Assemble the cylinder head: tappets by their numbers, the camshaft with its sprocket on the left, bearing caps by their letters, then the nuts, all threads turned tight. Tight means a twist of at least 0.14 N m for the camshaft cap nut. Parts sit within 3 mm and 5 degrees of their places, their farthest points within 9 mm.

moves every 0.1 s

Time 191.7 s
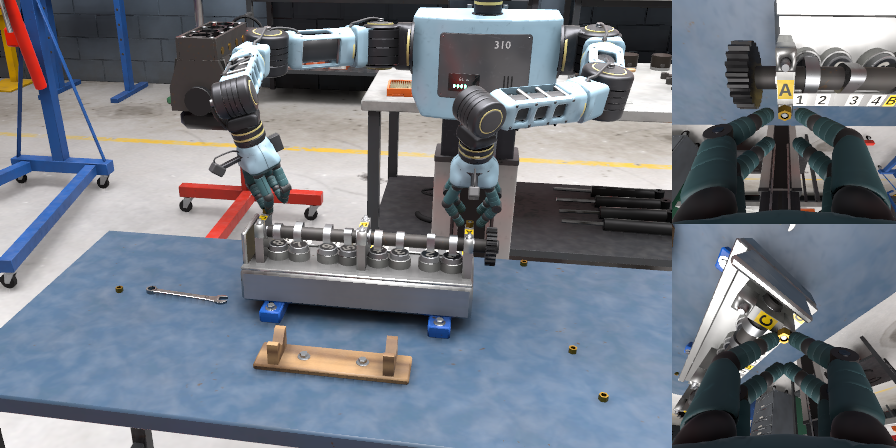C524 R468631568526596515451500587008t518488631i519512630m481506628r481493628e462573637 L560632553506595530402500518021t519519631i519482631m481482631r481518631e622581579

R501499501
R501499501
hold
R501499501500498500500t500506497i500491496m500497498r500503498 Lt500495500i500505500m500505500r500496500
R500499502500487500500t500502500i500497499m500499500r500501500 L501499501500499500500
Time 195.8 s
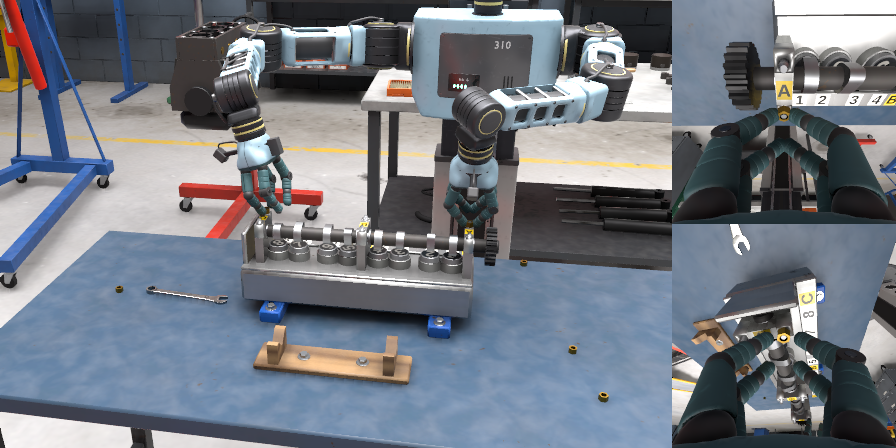C524 R469631565528595488538500593020t519482631i519518631m481518631r481482631e458573648 L560632553507595530402500522006t519511630i519488631m481496628r481506628e622581579

L505500500499529500500
L505500500500530500500
L504500500500522500500
hold
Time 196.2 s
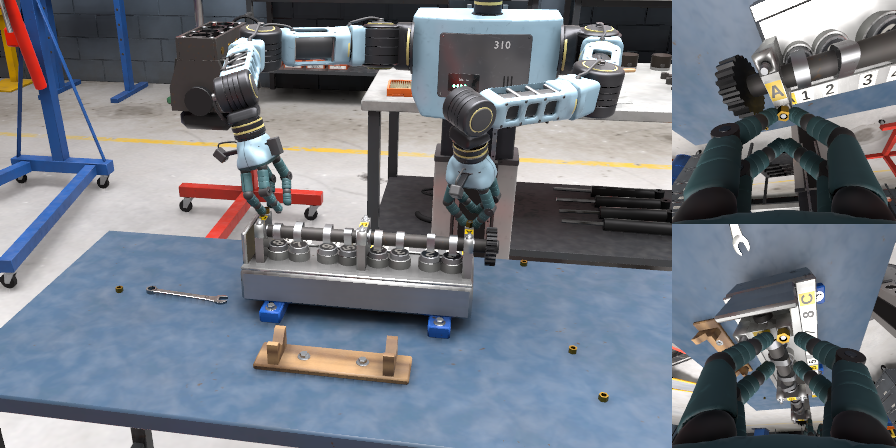C524 R469631565528595488538500593020t519482631i519518631m481518631r481482631e458572648 L561632553515595526412500548007t520511630i519488631m481496628r481506628e619580580

hold
Lt498480490
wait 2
L502501501t499489496i500519491m500513493r500487493
Lt501500500i500501500m500499500r500499500
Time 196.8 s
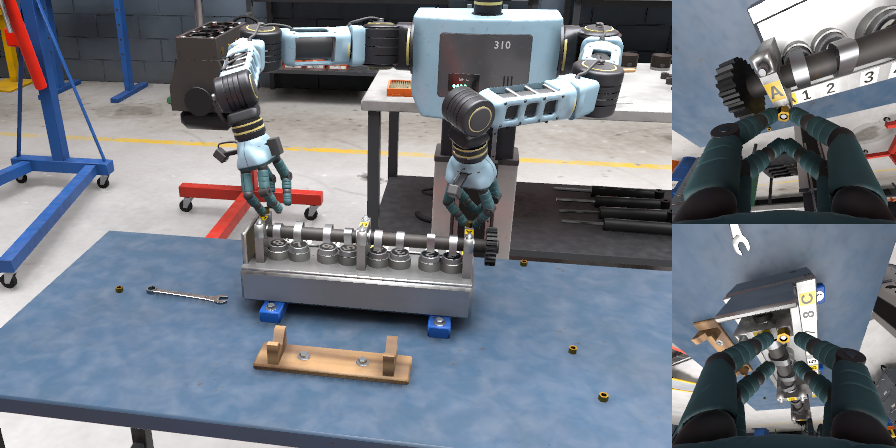C524 R469631565528595488538500593020t519482631i519518631m481518631r481482631e458572648 L562632553515595526413500550008t520511631i519488631m481495629r481506629e618580580

Lt500502500i500498500m500498500r500502500
Lt500504500i500496500m500496500r500504500
L502501501t499506499i500494499m500492500r500508500
Lt499507500i500494499m500490501r500509501
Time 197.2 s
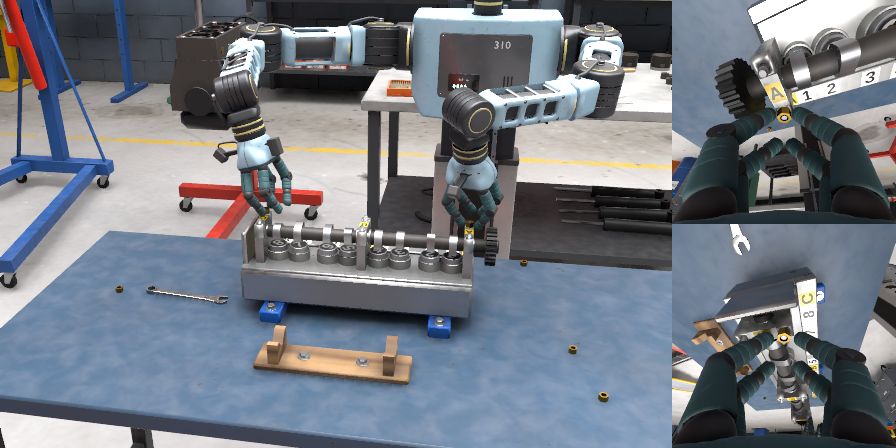C524 R469631565528595488538500593020t519482631i519518631m481518631r481482631e458573648 L562632553515595526414500550016t520516630i519484632m481491629r481510629e619580580

Li500497500m500491502r500508502
Lt499501501i500499500r500506502
Rt500506500i500496500m500495500r500504500 Lm500496501
R501499501500503500500 L502497501
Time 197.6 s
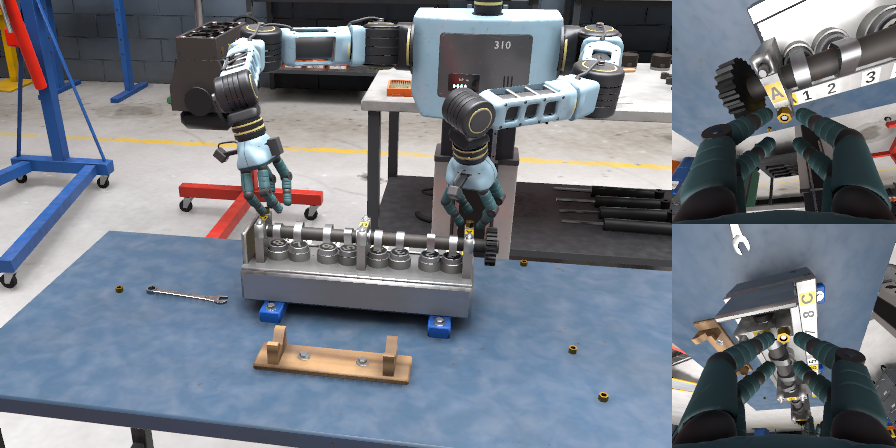C524 R469631565528595488538500593016t518484631i519517631m481517631r481483631e458572648 L562632553515595526414500550023t519519631i519481631m481482631r481518631e619580580

R501499500500508500500i500496500r500505500 L502494501500499500500
R500499499500519500500t500501499i500496500m500496500r500504500 L504490501500495501500
R499499498500532500500t500503499i500497499m500497499r500503499 L507487501499491501500
R497499497500549500500t500506497i500493497m500493497r500507497 L513486500498484501500
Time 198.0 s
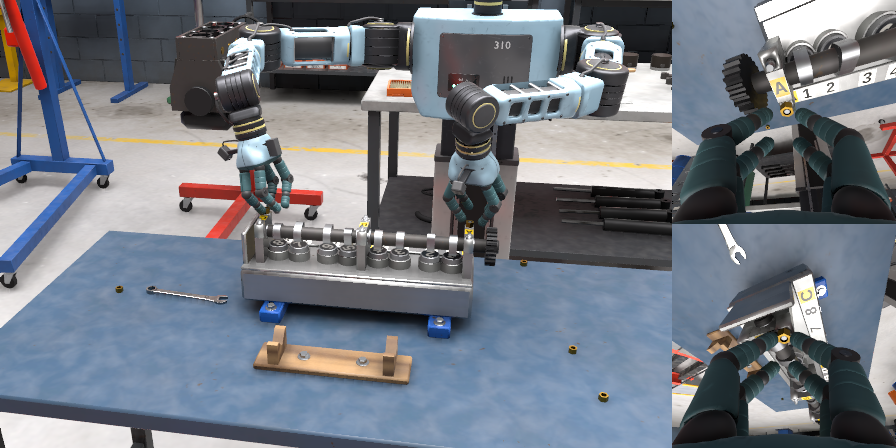C524 R468631564524595483557500582011t518487631i519514631m481512631r481488631e457573650 L563630553513596526411500545022t519519631i519481631m481481631r481518631e620579579

R496499496500563500500t500509496i500489495m500489495r500510495 L519486499498477501500
R495499497500572500500 L527490498497468501500
R494499498500576500500t500508497r500506497 L534494497497461501500
R493499500500578500500 L541498497497455500500
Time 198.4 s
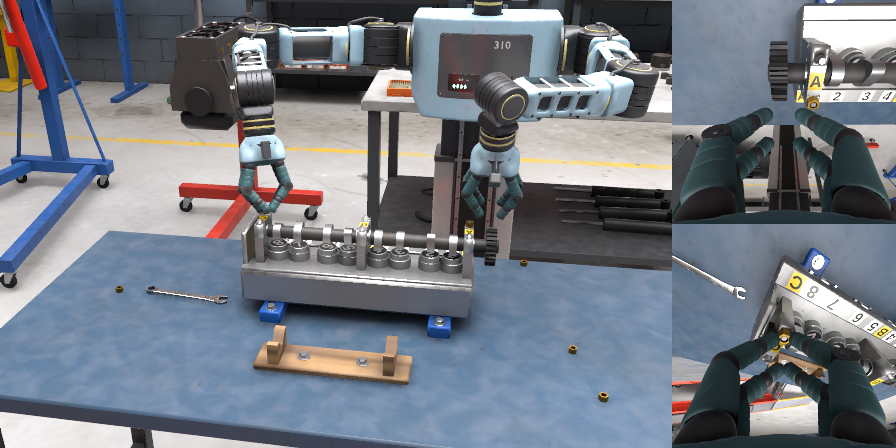C524 R466631562506596472598500520008t518488630i519513630m481506628r481493628e456573654 L570627552503597525401500513022t519519631i519481631m481481631r481518631e632579577

R493499501499579500500i500489496e502495493 L545501496497452500500
R493498503499579500500e503494487 L548504496496449499500
R493498505499579500500e505493480 L548507496496448499500
R494498507500579500500e507495474 L549510496496447498500
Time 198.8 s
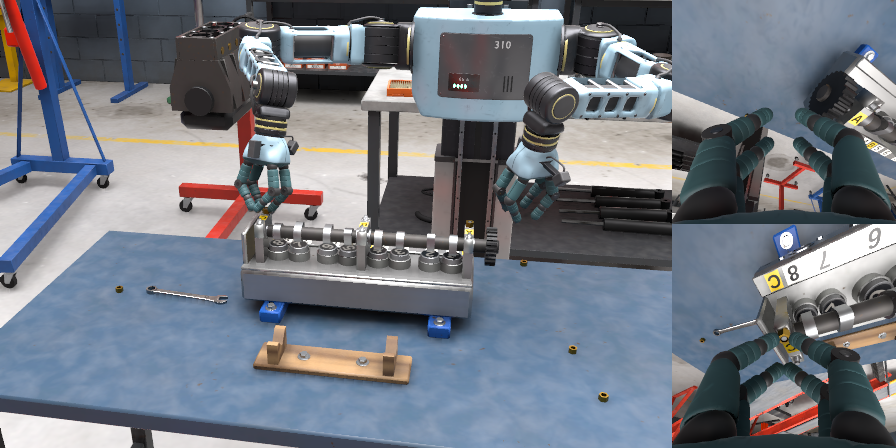C524 R462631563483596477580500440008t518488630i519513630m481506628r481493628e457572652 L584628550491598519409500459022t519519631i519481631m481481631r481518631e653581578

R495499508500579500500e509495470 L549512496497447497500
R497499509500579501500e511495468 L549514496498447497500
R499499509500579501500e513496466 L548515496498448496500
R501499510500579501500e514497467 L548517496498448496500
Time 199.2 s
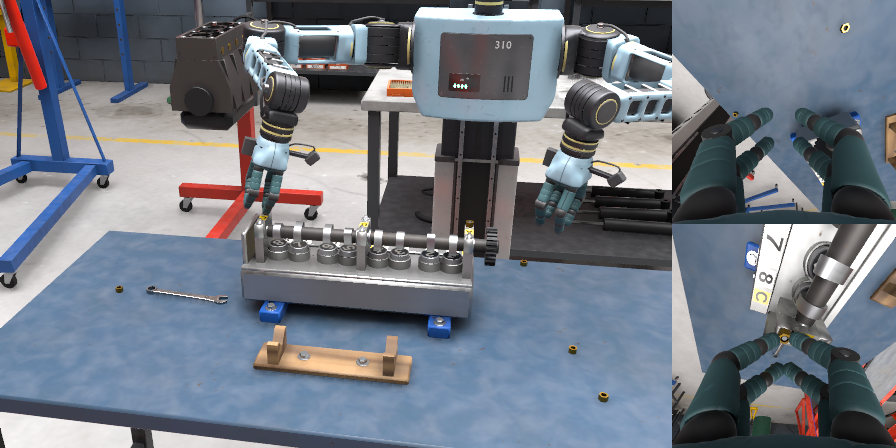C524 R461631566472596495518500402008t518489630i519513630m481506628r481493628e460570643 L597632548486599510440500420022t519519631i519481631m481481631r481518631e670583584

R502499510500579501500e514498470 L547517495498447495500
R504499509500579501500e514500472 L547517495499447495500
R506499508500578501500e513502475 L547517495500447495500
R507499507500578501500e511505480 L547518496501447495500
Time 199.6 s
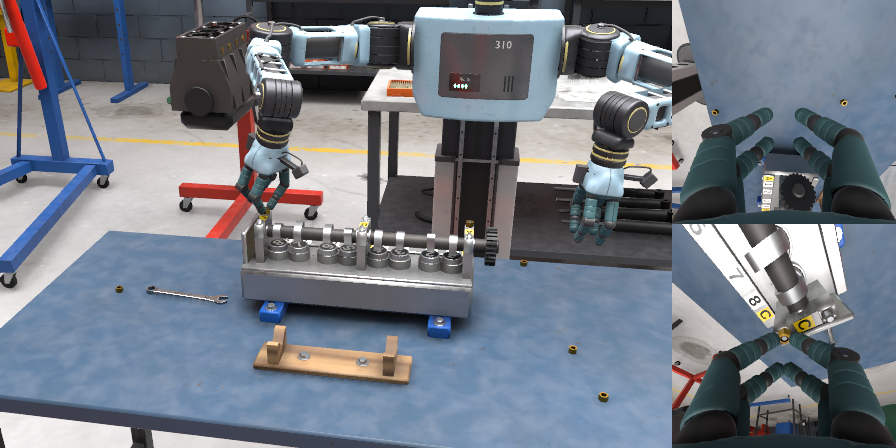C524 R462631569479596521429500429008t518489630i519513630m481506628r481493628e464570634 L614638546489599500501500400022t519519631i519481631m481481631r481519631e681583590

R508499506500578500500e509505483 L546517495501448495500
R509499504500579500500e506506490 L546517495502448495500
R509499503500579500500e503504494 L545517495502449495500
R509499501500578500500 L542517496502451496500
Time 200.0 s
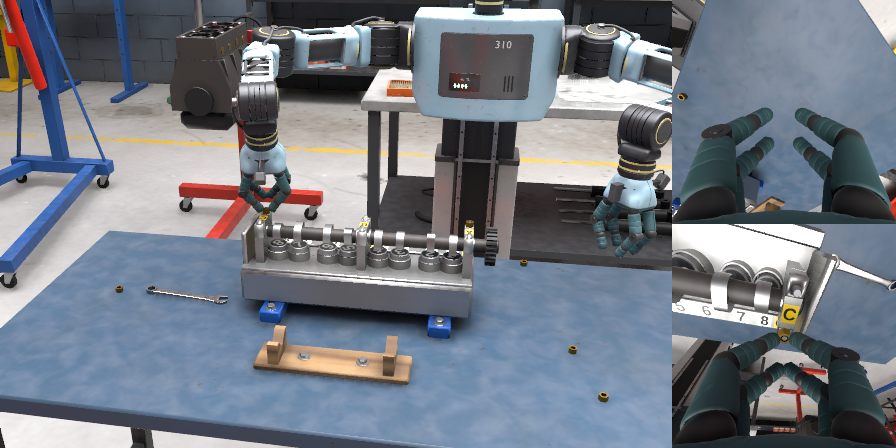C524 R465631570499596530400501496008t518489630i519513630m481506628r481493628e466572631 L627643544494600497548501412022t519519631i519481631m481481631r481519631e688584596

R509499499500576500500 L538517496502455497500
R507499498500566500500 L531517497503460497500
R506499498501553500500 L525516498502466498500
R504499499501534500500 L517515499502474498500
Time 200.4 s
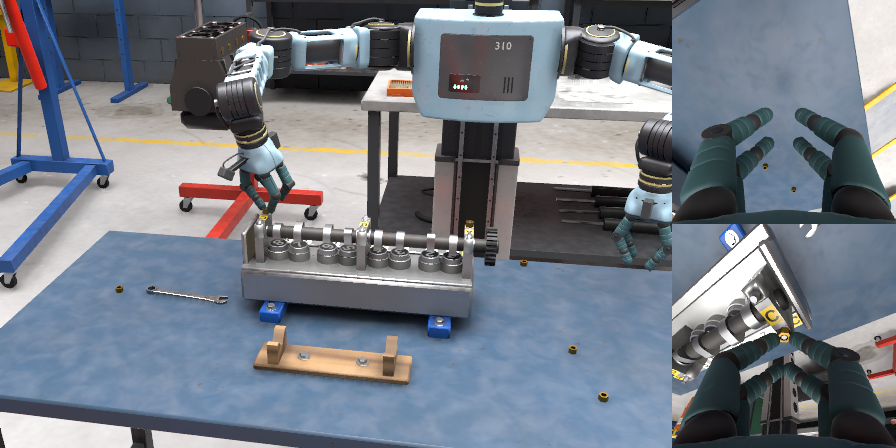C524 R468630569521595521428500569008t518489630i519513630m481506628r481493628e464573634 L638649542499600498584500446022t519519631i519481631m481481631r481519631e690585599

R502500500 L511513500501481499500
Rt501505499i499491497m500498500r500502500 L506510500501488499500
R500502501500502500500i500497499m500499500r500501500 L503507500
Rt500502500i500497499m500498500r500502500
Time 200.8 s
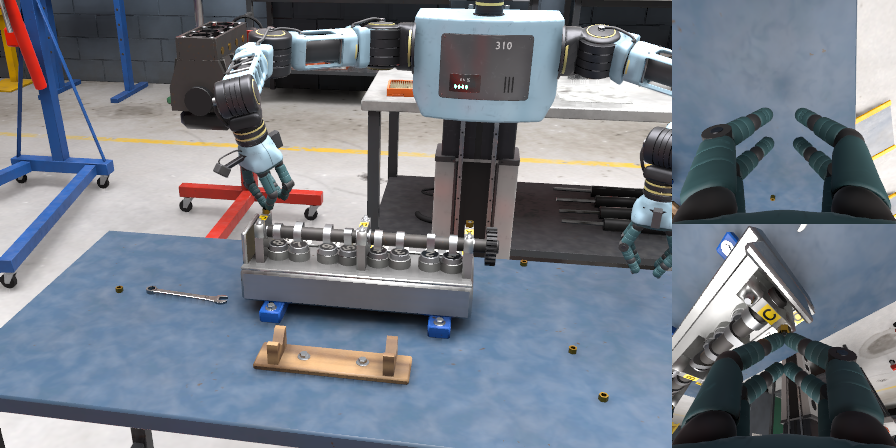C524 R468630569523595519436500577000t518493629i519508629m481506628r481493628e463573635 L641652542500600499591500458022t519519631i519481631m481481631r481519631e690586600

R499503501t500502499i500495498m500496498r500504498 L499502500500499500500
R499503501
Ri500496499m500497499r500503499
Rm500497499
Rt501503499i500494498m500495498r500505498 L500499501
R499503501500498500500
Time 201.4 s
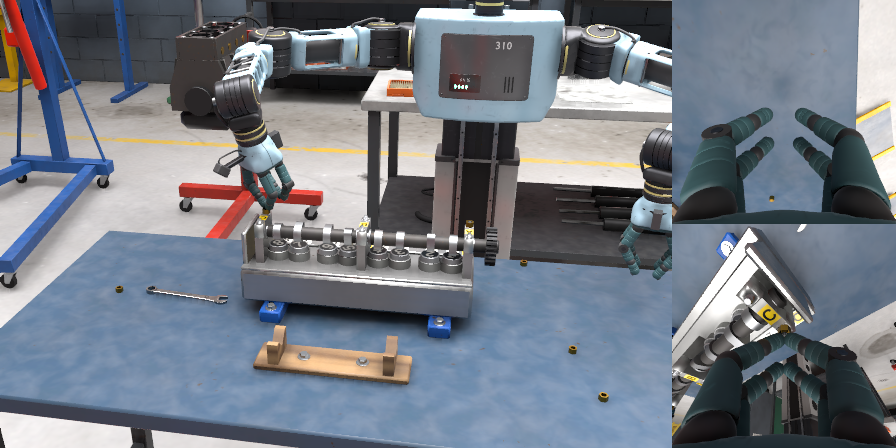C524 R468630569523595519436500577000t518493629i519508629m481506629r481493628e463573635 L640653542500600499591500459022t519519631i519481631m481481631r481519631e690587600

R498503502500488500500t501500500i500498499m500499499r500501499
R497502503501474499500t500493501i500505501m500507501r500494501
R495501503504456498500t500489502i500510502m500512502r500489502e513498478
R493500502507442497500t500488503i500511503r500489503e519496470
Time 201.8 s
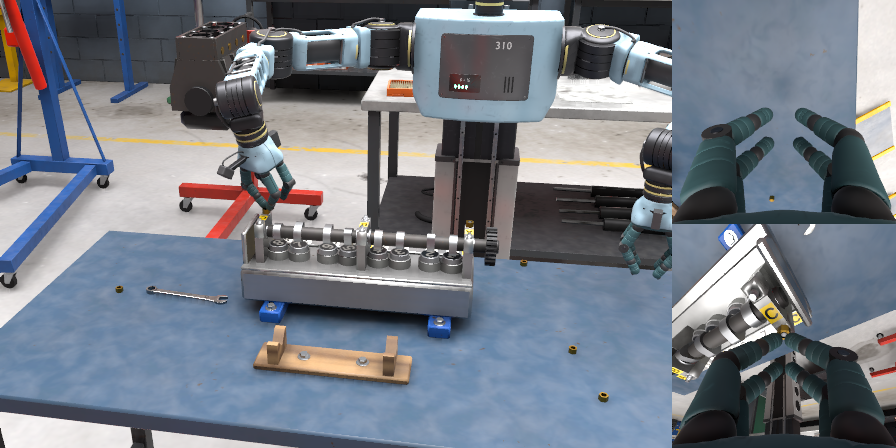C524 R468630569519595524422500562005t518488629i519510628m481511629r481489629e465573632 L641653542500600499591500459022t519519631i519481631m481481631r481519631e690586600

R493500502509432497500t500491502i500512503m500508502e521494469
R493498501509429498500t500497501i500507502
R494497501507428500500i500502500
R494497500504428501500i500499500
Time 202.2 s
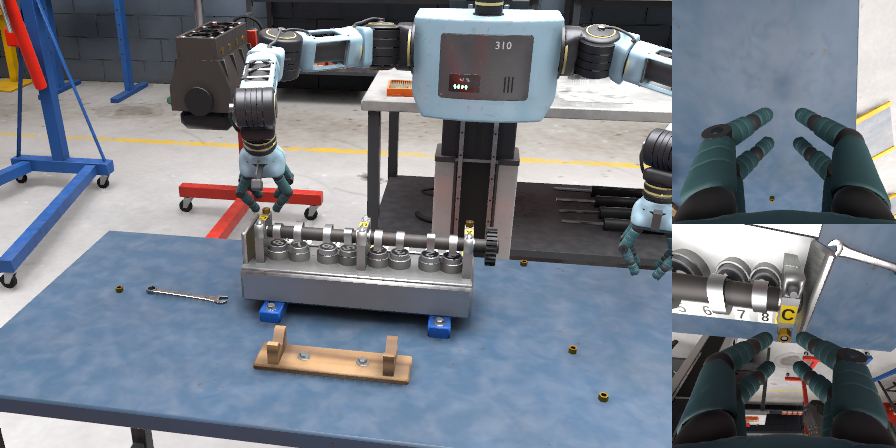C524 R465630570497592539400500493024t518481631i519520631m481518631r481482631e470571625 L640653542500600500591500459022t519519631i519481631m481481631r481518631e691586600

R494498499502427501500
R494499498501427500500e489492516
R495499496501428500500e487492520
R496499495501428500500e484494527
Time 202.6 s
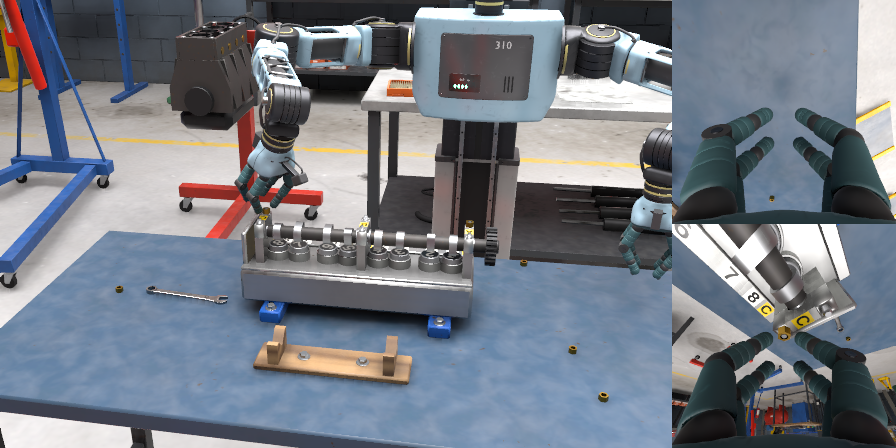C524 R462630569472591529428500431022t518481631i519519631m481518631r481481631e467569629 L640653542500600500591500459022t519519631i519481631m481481631r481518631e691586600

R498499495501428500500e483497530
R499500495500428500500e481500537
R501499495500428500500e482502539
R502500495500428500500e483504542
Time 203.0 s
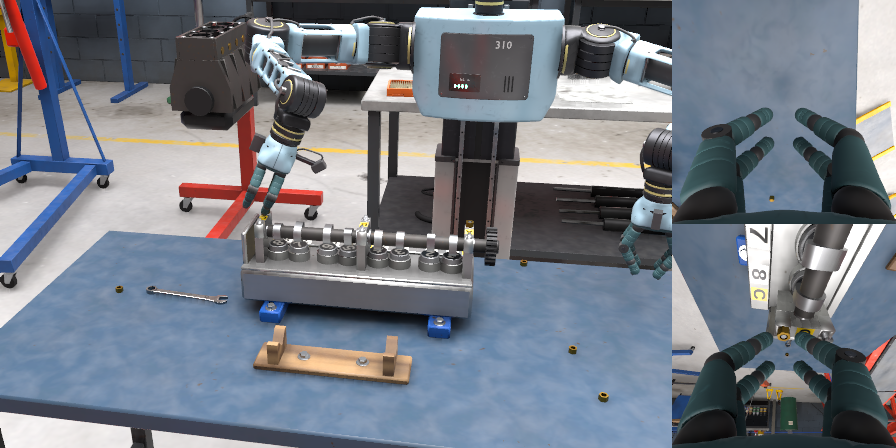C524 R461630566459591501498500400022t518481631i519519631m481519631r481481631e461569640 L641653542500600500591500459022t519519631i519481631m481481631r481519631e691586600

R503499495500428500500
R504500495500428500500
R505499496500428500500
R506500497499427500500
